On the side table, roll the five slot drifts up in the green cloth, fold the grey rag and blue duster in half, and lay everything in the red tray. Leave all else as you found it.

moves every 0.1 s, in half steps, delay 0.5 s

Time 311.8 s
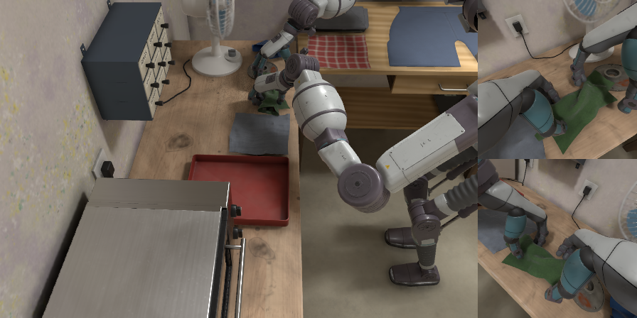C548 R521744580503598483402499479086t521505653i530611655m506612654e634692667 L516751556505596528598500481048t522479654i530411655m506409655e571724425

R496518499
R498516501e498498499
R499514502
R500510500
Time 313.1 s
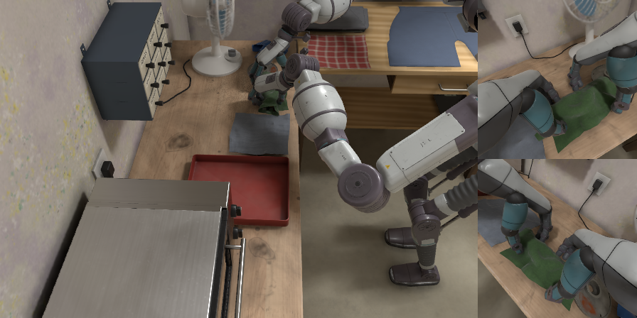C548 R519750579507599486404504474086t521505653i530611655m506612654e631694665 L516751556505596528598500481048t522479654i530412655m506409655e571724425

R490502499497500503500
R492504500499500504500
hold
R498502499
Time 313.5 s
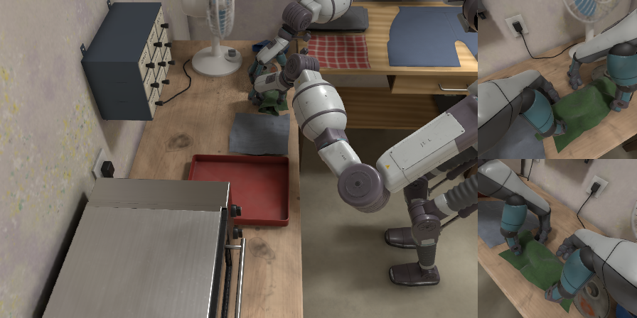C548 R518749579504599485403500474086t521505653i530611655m506612654e632694666 L516751556505596528598500481048t522479654i530412655m506409655e571724425

hold
hold
hold
R500504500
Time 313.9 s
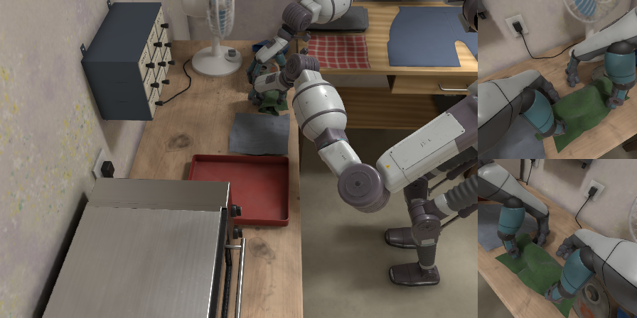C548 R516749579501599484404496474086t521505653i530611655m506612654e632694666 L516751556505596528598500481048t522479654i530412655m506409655e571724425

R500506500
R500506500
R498504499
R498506499
hold
R499506502
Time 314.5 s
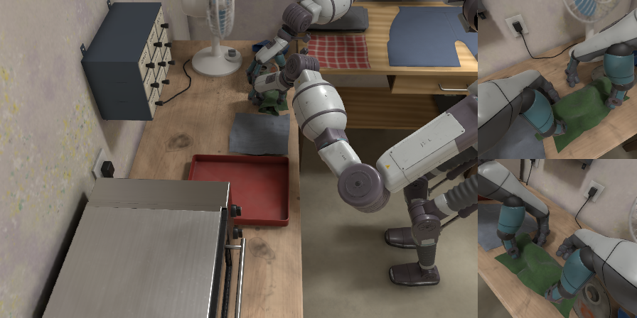C548 R516750579500599484404496474086t521505653i530611655m506612654e632695665 L516751556506596528598500481048t522479654i530412655m506409655e571724425

R499506502
R500506500
R498504499
R498506499
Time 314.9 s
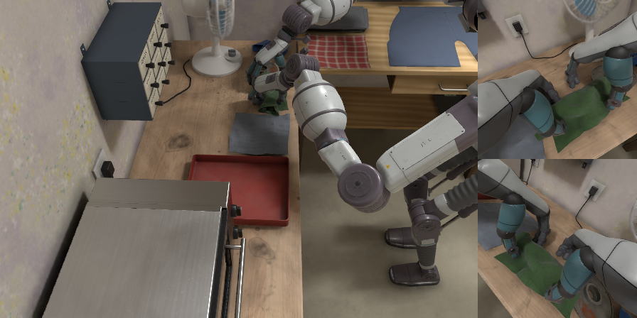C548 R516751579500599484404496474086t521505653i530611655m506612654e632695665 L516751556506596528598500481048t522479654i530412655m506409655e571724425

R500506500
R500506500
R498502499 L500500500
hold
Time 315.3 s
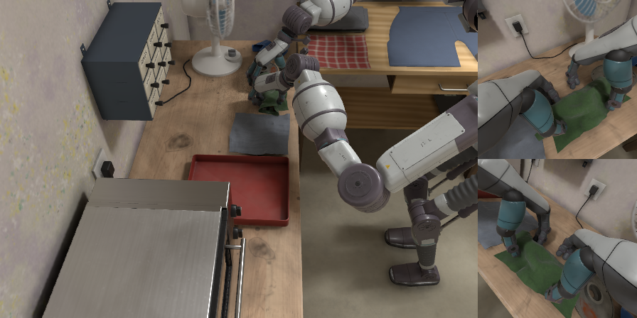C548 R516751579500599484404496474086t521505653i530611655m506612654e632695665 L516751556506596528598500481048t522479654i530412655m506409655e571724425

hold
Rt501500500 L499504502
hold
hold
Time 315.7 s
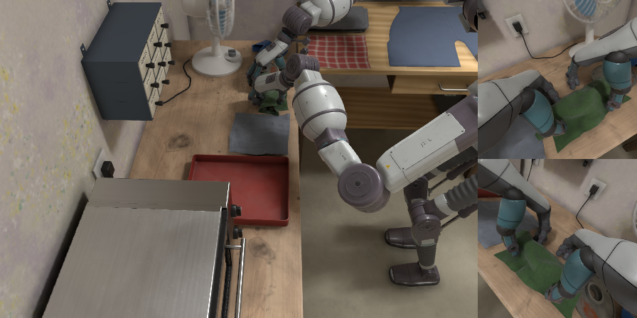C548 R516752579501599484404496474086t521505653i530611655m506612654e632696665 L516751556506596528598500481047t522478654i530412655m506409655e571724425

R502502501
R504502501500502500500
R506502502t500500499
R506502500
R508502500
R508502500
R508502500t500500501
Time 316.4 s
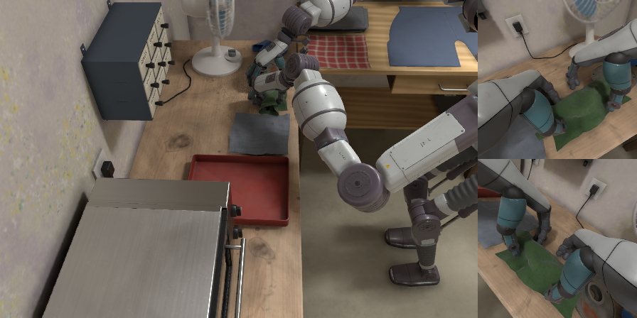C548 R516752579501599484404496474086t521505653i530611655m506612654e632696665 L516751556506596527598500481045t522477654i530414655m506410655e571723425

R506502500m499499500
R506502500
R504504499
hold
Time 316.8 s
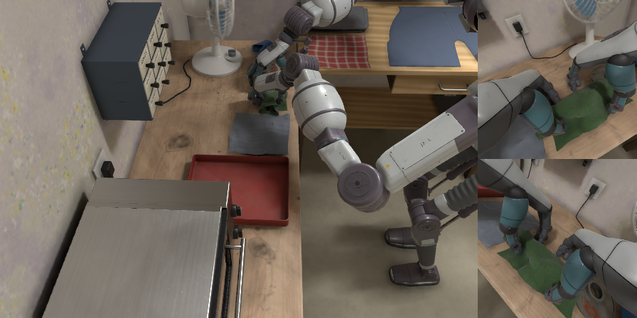C548 R517752579500599484403496475086t521505653i530611655m506612654e633695666 L516751556506596527598500481045t522477654i530414655m506410655e571723425

Rm501500500
Rt500498500
hold
Rt500500499i500499500m500498500
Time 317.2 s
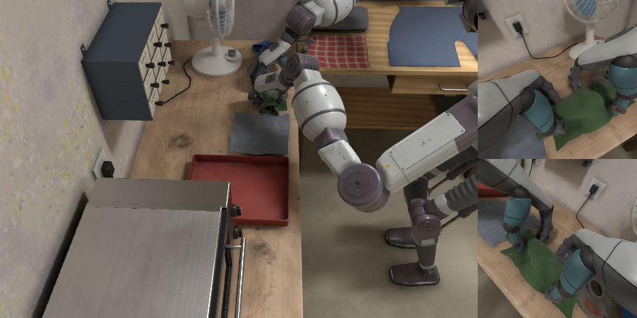C548 R519752579501599484403496475085t521506654i530611655m505611654e634695666 L516751556506596527598500481045t522477654i530414655m506410655e571723425

R500504500498500499500t500503500i500495500m500495500
R500504500499500498500t500504500
R500504500502500494500t500506500i500495500m500495500
R500506500502500492500i500495500m500495500
R499506502t500504500i500495500
R501508504t500504500i500495500
Rt500504500i500495500m500495501
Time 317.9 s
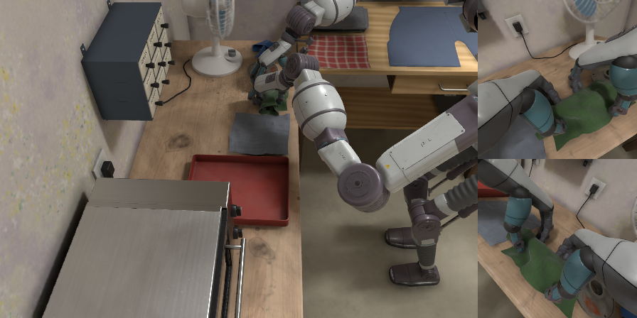C548 R519752579501599484403497475080t521507653i530607655m506609654e634695666 L516751556506596527598500481045t522477654i530414655m506410655e571723425

R503508503t500504500i500495500
Rt500504500i500495500m499495500
Rt500504500i500495500m499495500
Ri500495500m499495500
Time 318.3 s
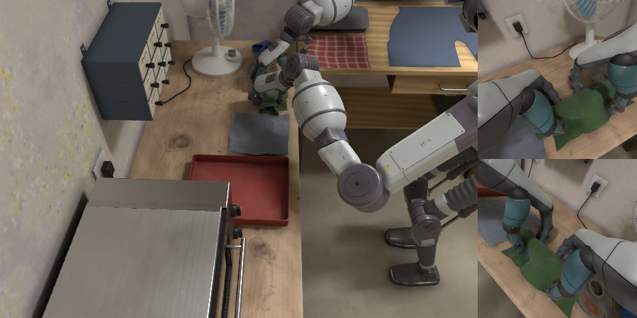C548 R519752579503599485403499475072t522513653i530603655m506607654e633695666 L516751556506596527598500481045t522477654i530414655m506410655e571723425

Rt500503500i500495500m500495500
Rt500504500i500499500
Rm500495500
hold
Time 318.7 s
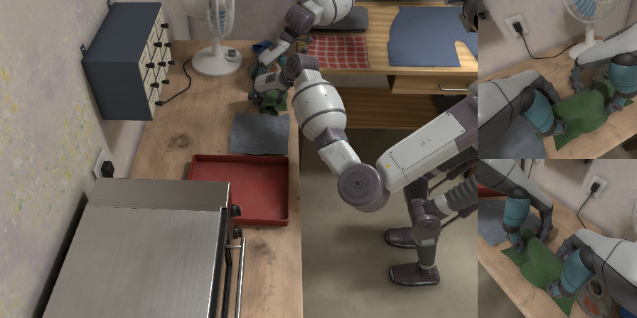C548 R519752579503599485403499475064t522517653i530600655m506604654e633695666 L516751556506596527598500481045t522477654i530415654m506409655e571723425

Rt500504500i500500499m500496501
Rm500496501
Rm500495500
Rt499504500i500499501 Lm500505499
Rm500495500
Ri500499500m500495500
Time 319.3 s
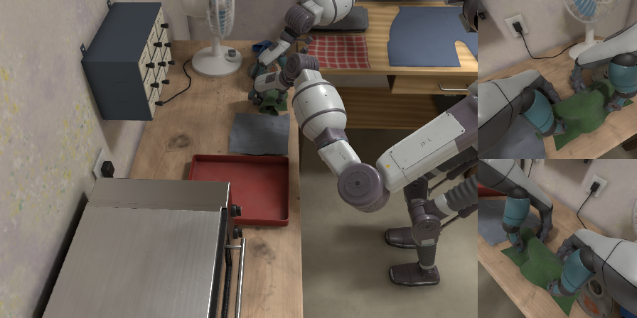C548 R519752579503599485403499475060t522520653i530602654m506600654e633695666 L516751556506596527598500481044t522477654i530415654m506410655e571723425

Rt500504500i500500499
Rm500495501 Lt500491499i500503499
Rm500496500 Li500504499
Rt500505499m500495500 Lt500489498m501505499
Ri500500501 Lt500489498i500504499m501506499
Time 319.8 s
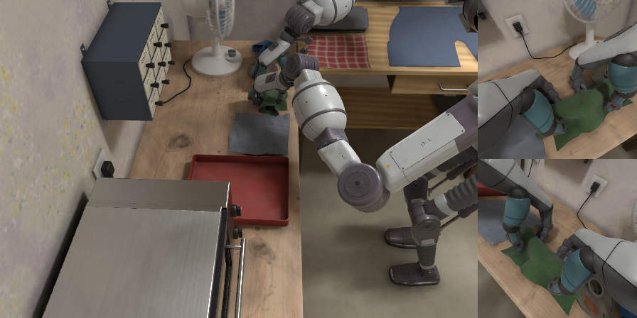C548 R519752579503599485403499475058t521522654i530603655m506597654e633695666 L516751556506596527598500481044t522477654i530415654m505410655e571723425

Rt500500499 Lt500488498i500505499
Rt500502500i500497501m500499500 L499506502t500489498i500505499m500506498
Rt500508499i500493500m500497500 Lt500488498i500506499m500507498
Rt501514498i500490499m500496499 Lt500487498
Rt501515498i500489499m500495499 Lt499489498
Lt499494499i500502500m500505499
Lt499495499i500501500
hold
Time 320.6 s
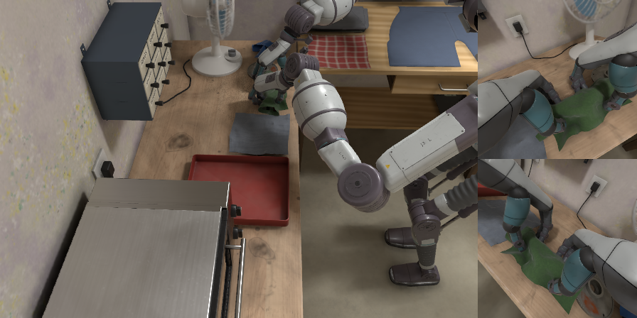C548 R519752579503599485403499475056t522522653i530603655m506595654e633695666 L516750556506596527598499481039t523473653i530417654m506411655e571723425

Rm500495499
hold
hold
hold
hold
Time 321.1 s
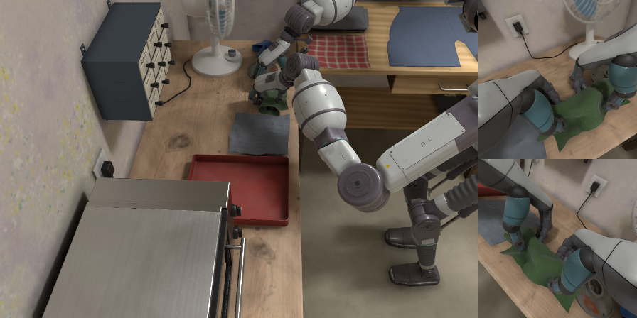C548 R519752579504599484403500475053t522524653i530602655m506594654e633695666 L516750556506596527598499481038t523473653i530418654m506412655e571723426

hold
hold
Rt500514497
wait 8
R500506500500498500500t500513498
R500504500499498502500
hold
hold
hold
hold
hold
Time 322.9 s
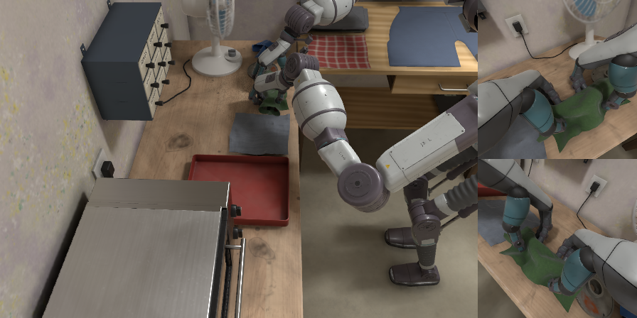C548 R519752579503599484403499475052t523525653i530602655m506595654e634695666 L516750556506596527598499481038t523473653i530418654m506412655e571723425

hold
hold
hold
hold
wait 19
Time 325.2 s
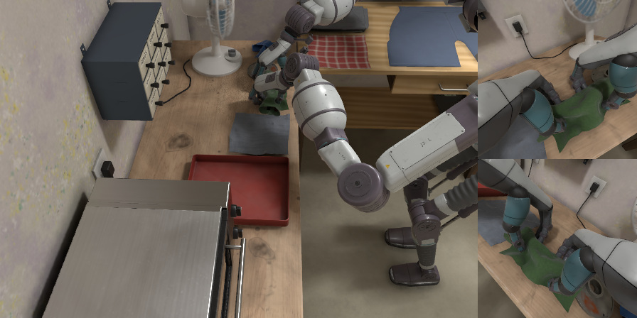C548 R519752579503599484403498475052t523525653i529602655m506595654e634695666 L516750556506596527598499481038t523474653i530418654m506413654e571723425

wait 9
L498502499500500500500
hold
hold
L499502502
L500500500500500500500
hold
Lt499494500i500501500
Lt499493499i500502499
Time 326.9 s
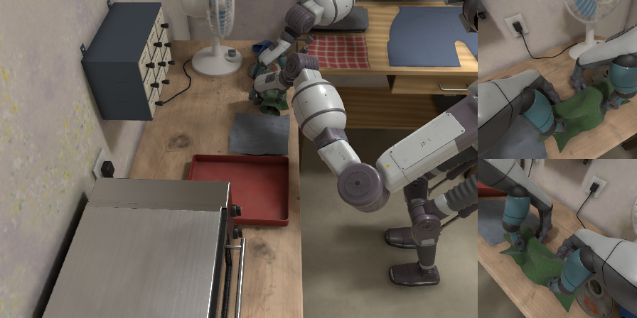C548 R519752579502599484403498475052t523525653i530602655m506595654e634695666 L516750556507596527598499481036t523472653i530418654m506414654e571723425

Lt499492499i500503499m500504499
Lt499491498i500504499m500505499
Lt500490498
Lt500489498i499505499m500505499
Lt500488498
Li500504499
L499506502499502502500t499498500i500495501m500496500
L499508504t499512500i500481501m500484500
L499508504498504501500t499520500i500473501
L499508502498506501500t499521500m500482500
Rt500513498m500496500 L501508502495508503500t499517500m500490500
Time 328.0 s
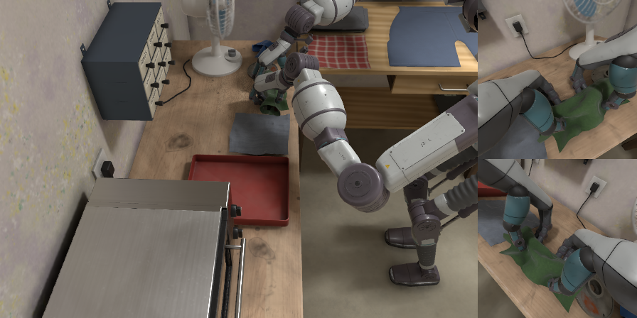C548 R519752579503599484403498475052t523525653i530602655m506595654e634695666 L516750556506596527598499481035t522472653i530419654m506414655e571723425

Ri500490500m500495500 L501504502495508503500t499511499
L501500502495508503500
Rt500512498i500490499m500495499 L499502502495508503500
Ri500490499m500495499 L499502502495508503500t500499500
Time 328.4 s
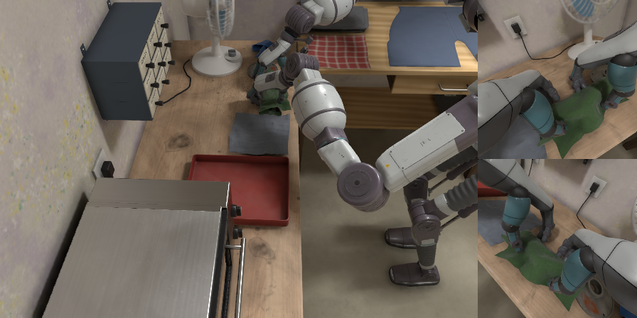C548 R519752579502599484403498475049t523527653i529601654m506593654e634695666 L516751556506596526598500478072t522488653i530395655m505397655e571723425

Ri500490499 L501502502498510501500t499497500
Rt499512498i500490499m500495499 L501502502497510503500t499496500
L500502500495508503500t499495501
L499502502495508503500t499495501
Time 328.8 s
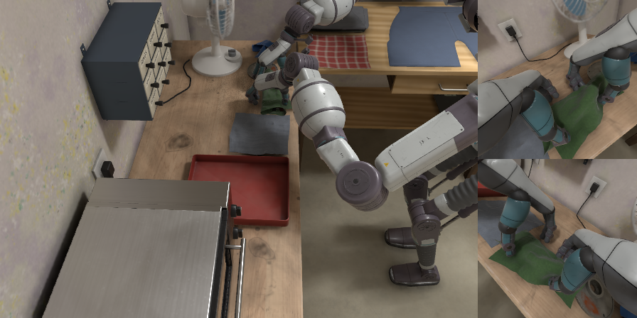C548 R519752579502599484403498475046t523529653i529600655m506592654e634695666 L516751556505597522596501472087t522499653i530392655m505392655e570721426

Ri501489499 L499504502497510503500t499494501
L501504502497510503500t498494500
L502506501497508503500t498494500
R500504500t499513497i500489499 L499508502499506502500t498494500
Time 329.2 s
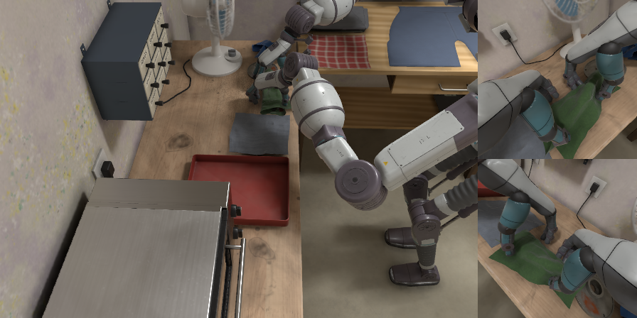C548 R519752579502599484403498475045t523529653i529599655m506590654e634695666 L516751556505598519594502466085t522497653i530392655m505392655e569720426

L498506501499506502500t498494500
hold
Lt497494500
hold
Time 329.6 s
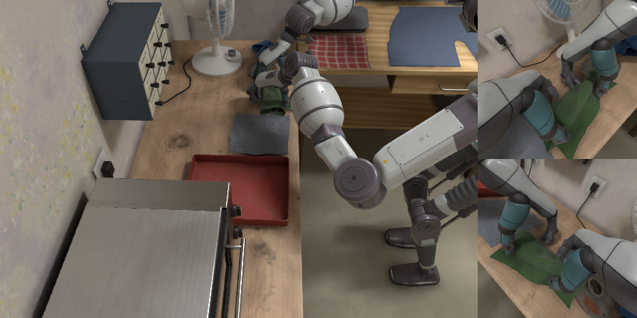C548 R519752579502599484403498475045t524529653i529599655m506590654e634695666 L517752557504599516592503460082t522494653i530392655m505392655e568719426

Lt497494500
hold
hold
L498504499500500500500t499495500m500501500
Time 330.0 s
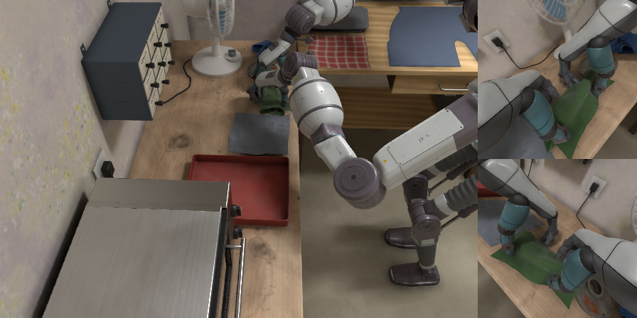C548 R519752579502599484403498475045t524529653i529599655m506590654e634695666 L517752557504599515591503458081t522493653i530392655m505392655e568719425

L496504501t500498501i500504500m500505500
Lt500499501
Lt500499500i500504500m500505500
Lt499500500i500504500m500505500
Lt499500500i500504500m500505500
Lt499500500i500505500m500505500
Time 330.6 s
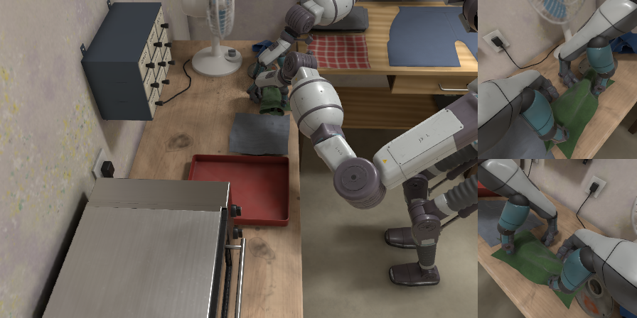C548 R519752579502599484403498475045t524529653i529599655m506590654e634695666 L517752557505599515591502458080t522493653i530393655m505393655e568718426

L498504499i500505500m500506500
Li500505500m500506500
Li500505500m500506500
Li500505500m500506500
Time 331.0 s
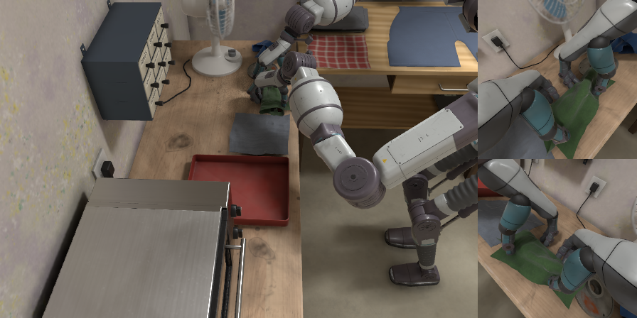C548 R519752579502599484403498475045t524529653i529599655m506590654e634695666 L517752557505599515591502458076t522495653i530398655m506400655e568718426

Li500506500m500506500
Lm500506499
Li500506499m500506499
Li500506499m500506499
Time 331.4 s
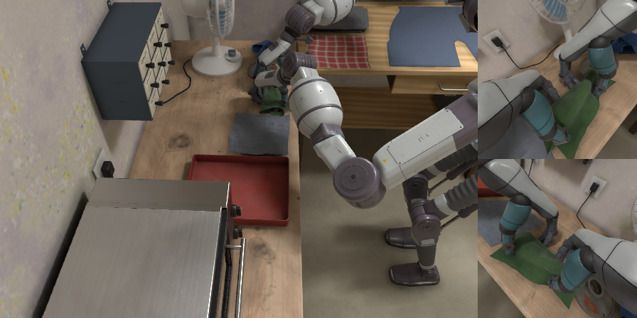C548 R519752579503599484403498475045t524529653i529599655m506590654e634695666 L516752557504599515591502458073t523497653i530402655m506407655e568718426

Li500506500m500506500
Li499500500m500506500
Li500499500m500506499
Lm500507499
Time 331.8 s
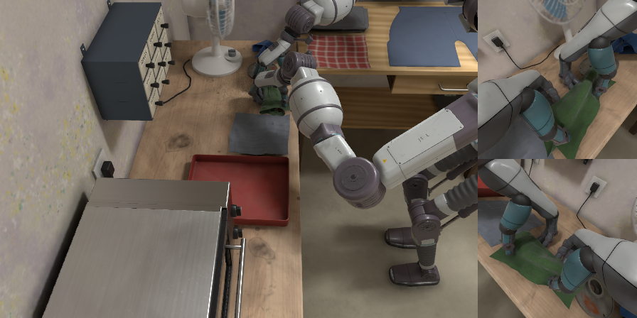C548 R519752579503599484403498475046t524529653i529599655m505591654e634695666 L516752557504599515591503458069t523498653i530405655m505412655e568718426

Rt498507498i500493499m500496499 Lt499494501i500503500m501503499
Rt498505499i500495500m500497500 Lt499488500i500507499m501504498
Lt499482500i500510498m501506497
Lt499482500i500509499m500506498
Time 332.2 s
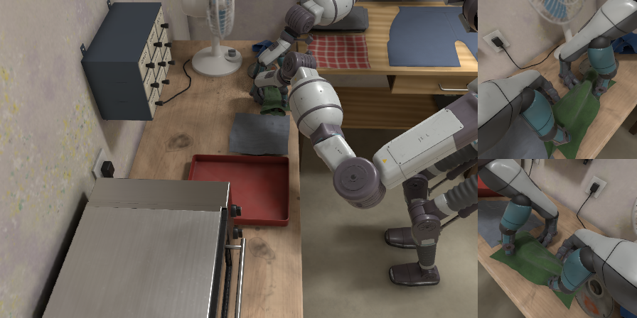C548 R519752579502599484403498475046t524529653i529599655m505591654e634695666 L516752557504599515591503458067t523498653i529406655m505416656e568718426

Lt499484500i500510499m500506499
Lt499485500m500507499
Lt498490499i500507499
Lt498493500i500504500m500506499
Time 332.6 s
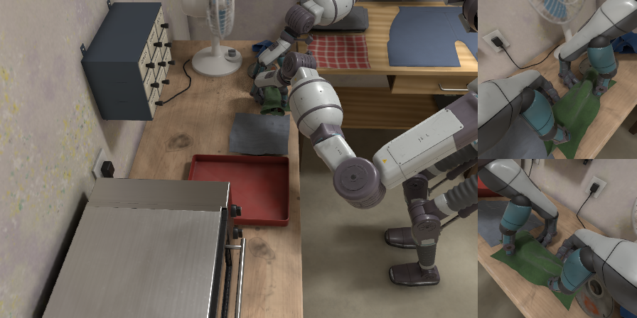C548 R519751579502599484403498475048t524527653i529599655m505592655e634695666 L516752557504599515591503458058t523493653i530410654m506420654e568719425

L498506499500500500500t497492500i500504500m500506499
Li500505500m500506499
L500504500t497490499i500505499m500507498
Lt497490500i500505499
Li500505499
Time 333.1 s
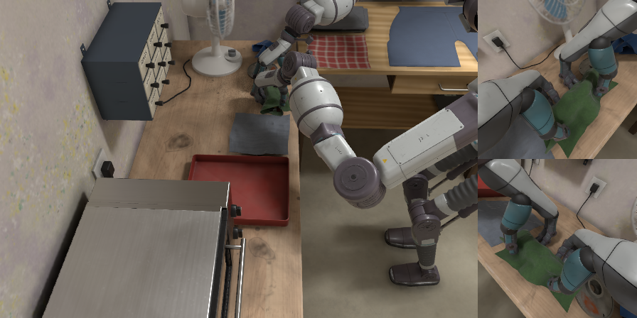C548 R519751579502599484403498474049t524526653i529599655m505592655e634695666 L516751557504599515591502458054t524491653i530413655m506421655e568718426

L498504499i500505499
Lm501507498
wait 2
L500504500
Lt497489499
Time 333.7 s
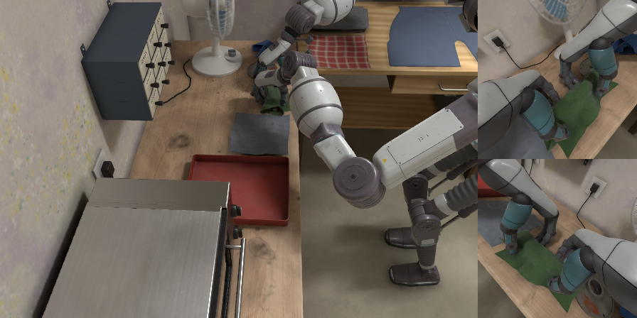C548 R519751579502599484403498474049t524526653i530599655m505592655e634695666 L516751557505599515591502458052t524491654i530414655m505422656e568718426

hold
Li500505499
Lm500507498
Li500505499
hold
Lt498489500
Li500505500m500507498
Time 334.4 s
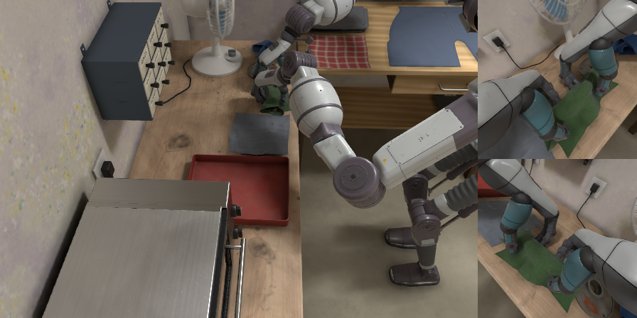C548 R519751579502599484403498474049t524526653i530599655m505592655e634695666 L516751557505599515591502458050t524489653i530415654m506423656e567718426

Lt499490500i500505500
Lm500507498
Li500505499m501508498
R499504502 Lt499489500
R499502502 L500506500i500505499
L500504500m500508497
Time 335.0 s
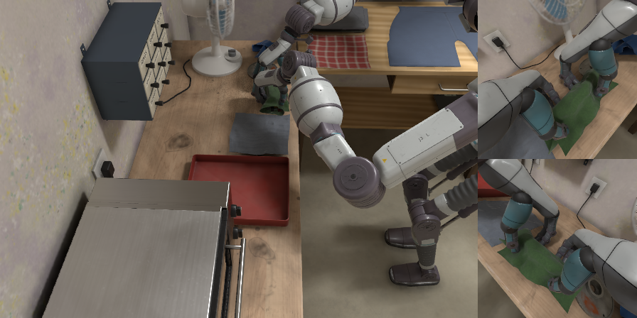C548 R519751579502599484403498474049t523526653i530599655m505592655e634695666 L516751557505599515591502458044t523486653i530419655m505425656e567718426

R498500499 Lt498488499i500505499
R498498499 L500502500t498487499i500506499m500509497e499494496
L500502500t498486499i500507499
R499498502 L500500500t499485498i500508498m501510496
R499498502 Lt499483498i500509498m501510496
Lt499482498m501511496
Rm500498499 L499500502t499481498i500510497
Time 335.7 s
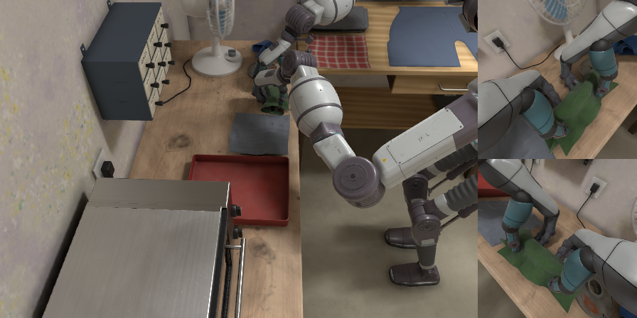C548 R519751579503599484403498474049t523526653i530598655m505592655e634695666 L516750557505599515591502458041t523485654i530421655m505427656e567717426

Rt499506499i500497499m500498499 Lt499480498i500511497m501511496
Rt499507499i500497499m500498499 Lt499479497i499511497m501511496
Rt500507499i500496500m501497500 Lt498486498i500502499
Rt500507499i500497500 Lt497491499i500498501m500511496
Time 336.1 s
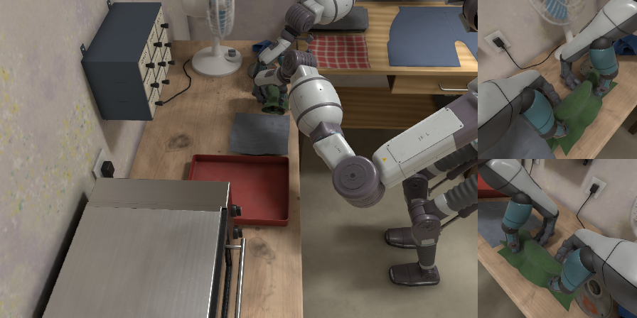C548 R519750579503599484403499474043t523529653i530595655m505589655e634694666 L516750557504599515591502458040t524485654i530421655m505428656e567717425

Rt500508499i500496500m500495499
Rt500509498i500495499m500494498
Rt500510498i500495499 Lt498490499i500501500m501512496
Rt500511497i500495499m500493498
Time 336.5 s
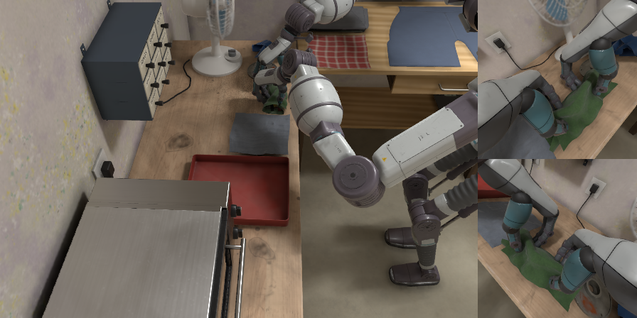C548 R519750579503599484403499474038t522532652i529592654m505589654e634694666 L516749557504599515591503458028t525478653i530432652m506428657e567717425

Rt500512497
Lt498488499i500502500m502512496
Lt498486498
Lt498485498i500503500m501512495
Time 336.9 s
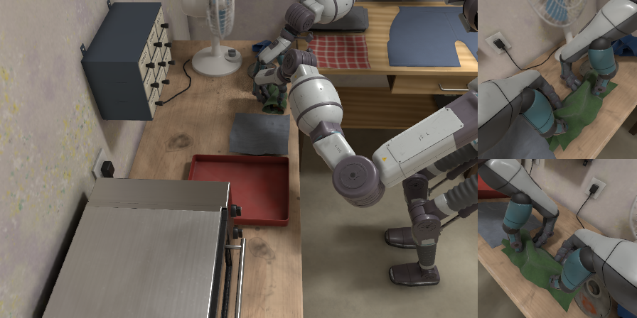C548 R519750579503599484403499474036t522533653i530590654m505589655e634694666 L516749557504599515591503458029t524479654i530430653m504429657e567717426

L500508500t497483498m501513495
Lt498483497i500503499m501513494
Ri500496500m501492498 Lt498481497i500503499
Lt498481497i500504499m501514494
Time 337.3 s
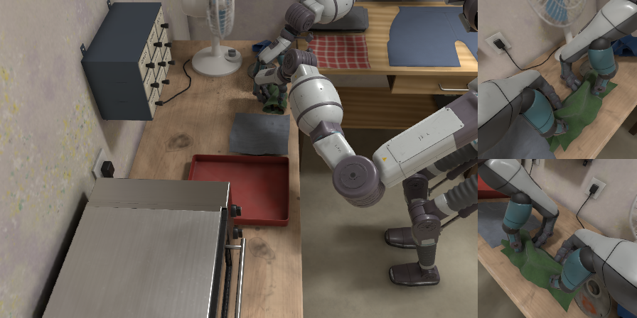C548 R519750579503599484403499474035t522534653i530590654m505589655e634694666 L516749557504599515591503458029t525480654i530432653m505430658e567717425

Lt498480497
Li500503499m502515493
Lt498480496
hold
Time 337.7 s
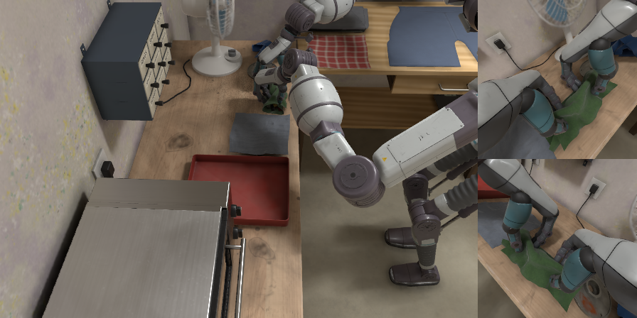C548 R519750579503599484403499474034t522534652i530588654m505589655e634694666 L516749557504599515591503458026t525478654i530434653m505430659e567717425

Lt497480496
hold
hold
hold
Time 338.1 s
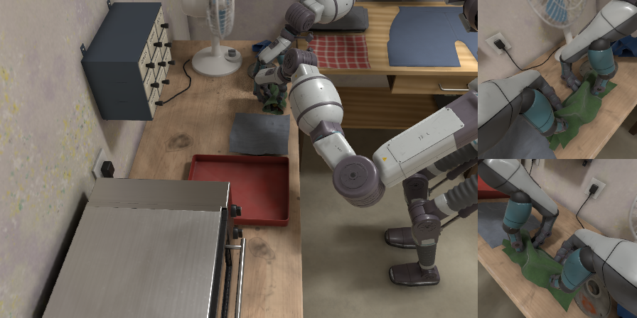C548 R519750579503599484403498474034t522534652i530588654m505589655e634694666 L516749557504599515591503458022t525476654i530438652m504429659e567716425

hold
hold
hold
hold
